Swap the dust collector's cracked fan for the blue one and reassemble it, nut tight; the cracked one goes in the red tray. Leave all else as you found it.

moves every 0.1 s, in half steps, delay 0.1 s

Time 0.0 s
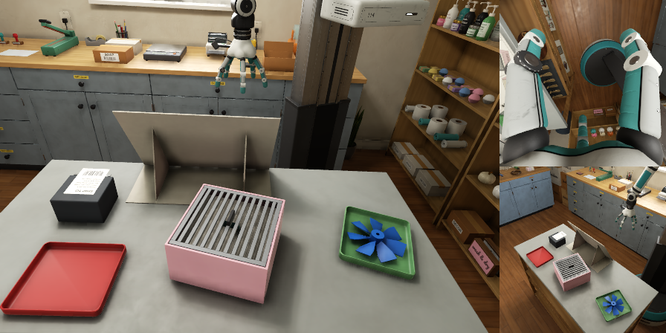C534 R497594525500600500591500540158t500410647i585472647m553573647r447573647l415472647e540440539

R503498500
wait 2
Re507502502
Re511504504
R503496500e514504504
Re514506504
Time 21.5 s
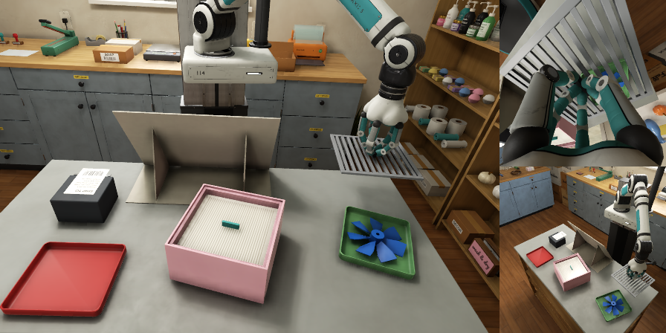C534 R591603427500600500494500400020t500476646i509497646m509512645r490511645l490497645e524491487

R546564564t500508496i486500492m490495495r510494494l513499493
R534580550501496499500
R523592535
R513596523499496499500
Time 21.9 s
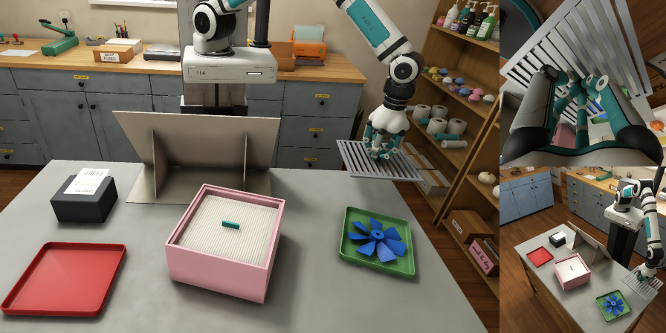C534 R601617441499600500498500400020t500476645i509497646m509512645r490511645l490497645e532498491

R505592512499498499500
R500574506
R497554503
R497532503
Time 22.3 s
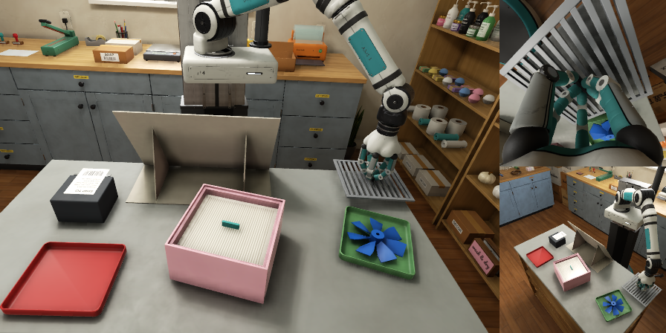C534 R604638444500600500499500400020t500475645i509497646m509511645r490511645l490497645e538509488

R497516503
R499504501
R499500501
Rt500509496i486499492
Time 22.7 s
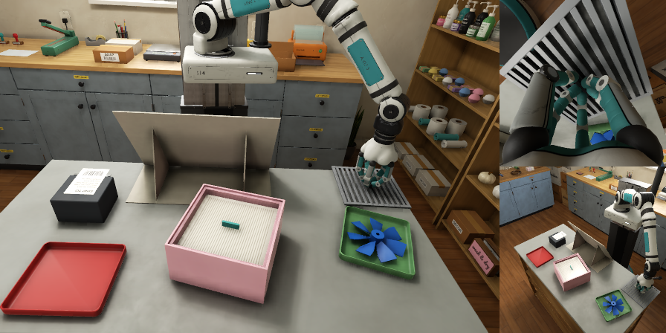C534 R604643444500600500499500400020t500475645i509497646m509511645r490511645l490497645e540513488

hold
Ri487501493m492494495r509494495l513500493
Rt500504498i493499497m495498498r505497498l506500497
Rt500499500i500500499m499500500r500500501l500499500
Ri501500500m500501500r500501500l499500500
Rm500501500
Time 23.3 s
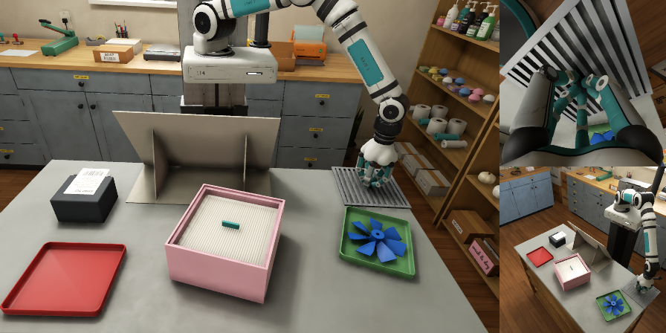C534 R604643444500600500499500400022t500474646i510497646m510512646r489512646l489497646e540513488

Rt500500499i500500499m500501499r500501499l500500499
Rt500498499i501499499m500502499r500502499l499499499
Rt500494500i506497499m503506499r497506499l494497499
Rt500490501i514495500m508513500r492513500l486495500
Rt500493501i515495501m508512501r493513501l484495501
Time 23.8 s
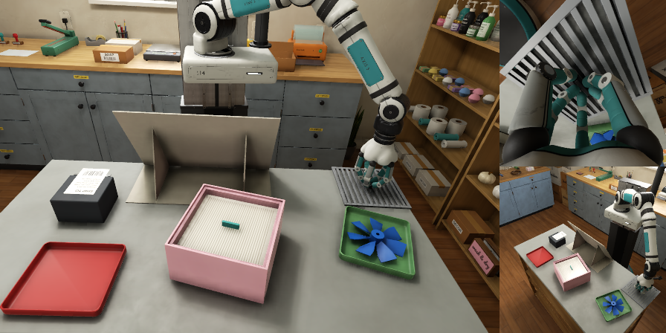C534 R604643444500600500499500400031t500470645i514495645m512516645r487515645l486495645e540513488

Ri513496502m505508502r496508502l487496502
Rt500500501i508498501m502503501r499503501
Rt500502501
hold
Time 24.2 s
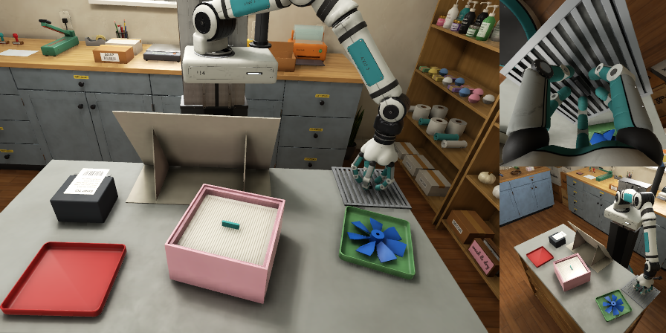C534 R604643444500600500499500400049t500465646i528491647m518525646r482525647l472491647e540513488

Rt500503500
Rt500503500
R499496501
hold
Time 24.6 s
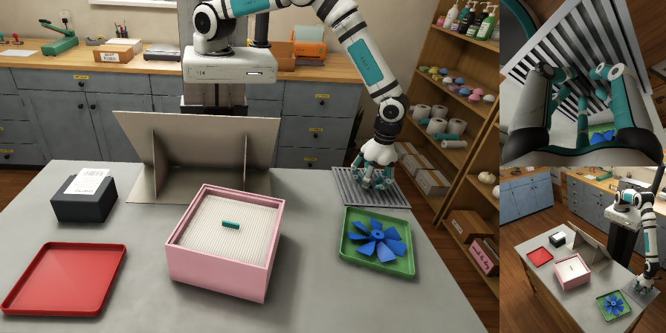C534 R604643444500600500499500400047t500469647i529491647m518525646r482525647l471491647e540513488

hold
R497494503
R497486503t500496500i503499500m502503500r498502500l496499500
R499474501t500493500i507498500m504505500r496505500l493498500
R497452500500498500500
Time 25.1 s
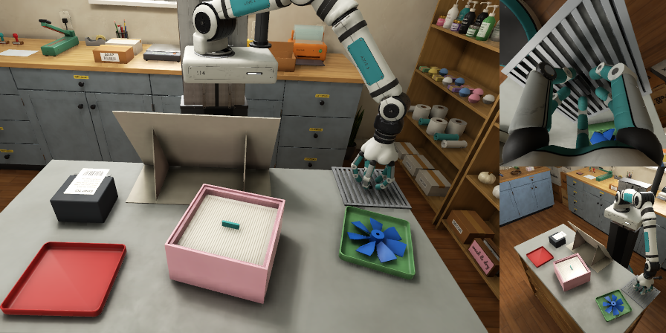C534 R604642444500600500499500400047t500469647i530491647m519526646r481526647l470490647e539512488

R495430497
R489412491500494500500i502499500m501502500
R486404481500490500500
R475408463500486500500
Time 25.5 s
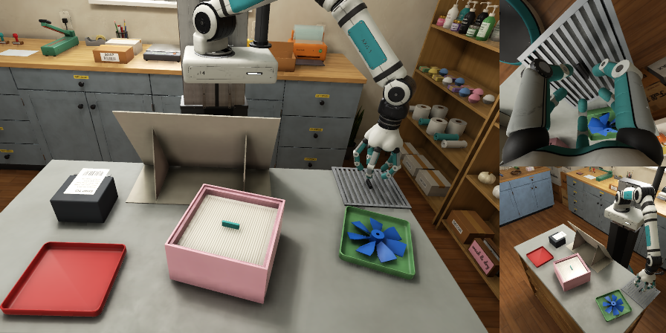C534 R603628443500600500502500400059t500462647i536489647m522530646r478530647l464488647e536503490

R468420448500482500500
R459438435501478501500
R452454425501476501500
R447472416500474500500
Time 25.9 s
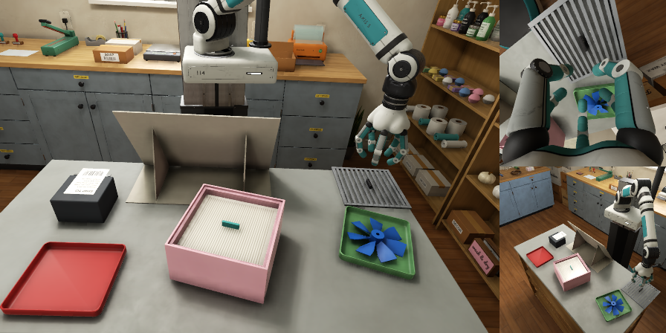C534 R597611432500600500516500401060t500462647i536488647m522531646r478530647l464488647e528496488

R446484414500472500500
R441494416499472501500
R438498418499474501500
R432498424500474500500
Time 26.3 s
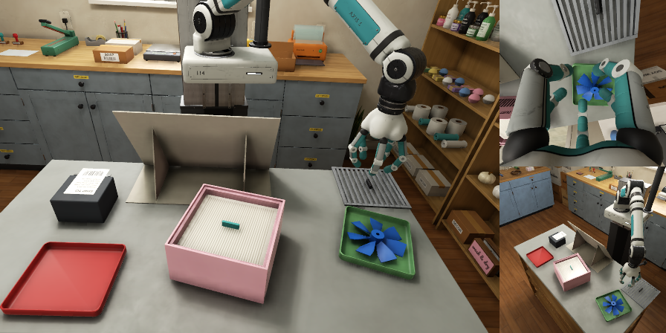C534 R585607413500600500536500407060t500462647i536488647m522531646r478530647l464488647e522498479

R426498429499472499500
R420496434497472500500
R416498441499474501500
R410498449500474500500
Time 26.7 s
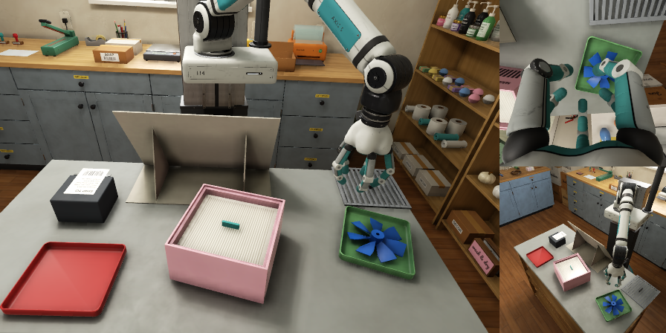C534 R569607397500600500554500416060t500462647i536488647m522531646r478530647l464488647e515500472

R406498455500472500500
R403496463499472501500
R401498470499474501500
R400496471499474499500
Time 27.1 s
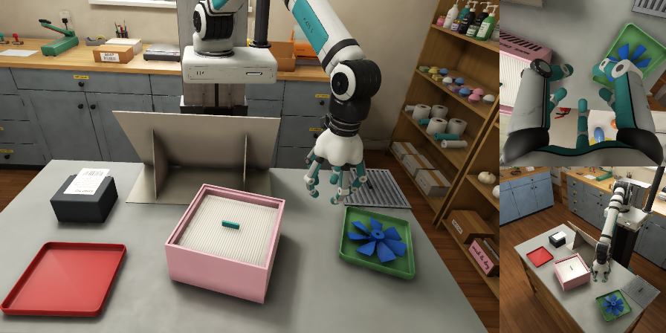C534 R549607386500600500571500429060t500462647i536488647m522531646r478530647l464488647e506499467

R398498475500474500500
R398498475499472501500
R398498475499472501500
R398498475500474500500
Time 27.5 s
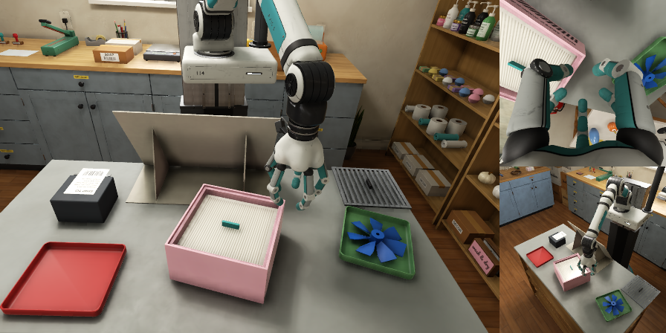C534 R527607380500600500584500446060t500462647i536488647m522531646r478530647l464488647e496496465

R399502477500474500500
R404508476500474500500
R412516479499478501500
R437526486499482501500
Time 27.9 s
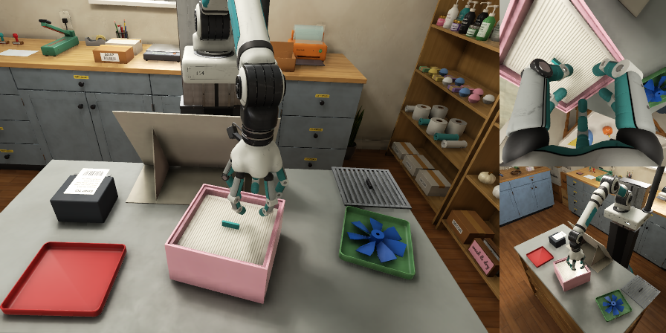C534 R506608374501600500593499464060t500462647i536488647m522531646r478530647l464488647e487497462

R462528493501486501500
R482522497501492501500
R494512500499496501500
hold
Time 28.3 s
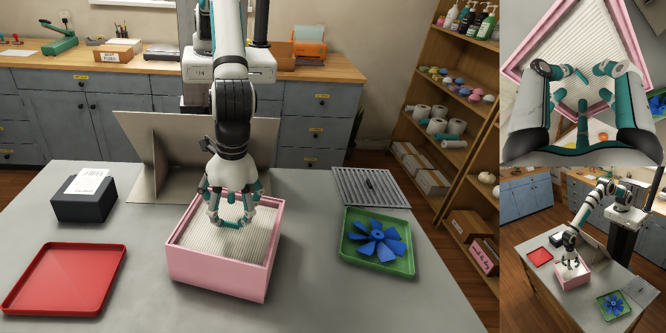C534 R496614371500600501597500474060t500462647i536488647m522531646r478530647l464488647e483500459

hold
R499498501
hold
hold
R497498503
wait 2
R499508501t500502500i498500500m499499500r501499500l502501500
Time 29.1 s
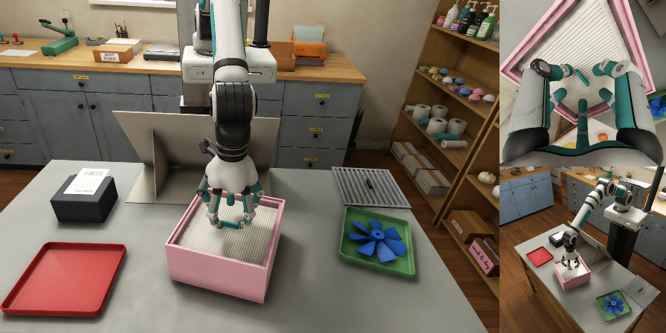C534 R496615371500600500597500475060t500462647i536488647m522531646r478530647l464488647e483500459

R499518501500498500500t500506500i495501500m497496500r503496500l505502500
R499526501
R499526501t500506500i495502500m497496500r503496500l505501500
R499520501t500506500i495502500m497496500r503496500l505501500
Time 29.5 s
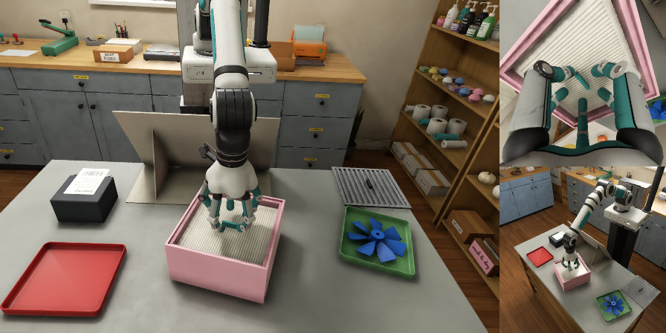C534 R496619371500600500597500475052t500467647i533489647m520528647r480528647l468490647e483503458

R497512503t500506500i495502500m497496500r503496500l505501500
Rt500506500i495502500m497496500r503496500l505502500
Rt500506500i495502500m497496500r503496500l505502500
Rt500506500i495502500m497496500r503496500l505502500
